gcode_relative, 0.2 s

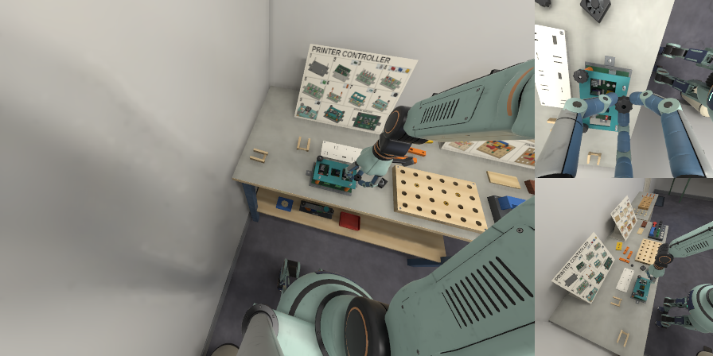R 389 4 122, 0 0 -100, -94 34 0, 21, tips 0 -18 146, 16 8 146, -16 9 146. Base. Camera 31 228 669, 44 13 -89, 28 -96 0

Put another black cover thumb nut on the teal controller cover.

G91 G1 X-0.6 Y0.1 Z-10.7 A-0.1 B0.4 C0.3 S5.9
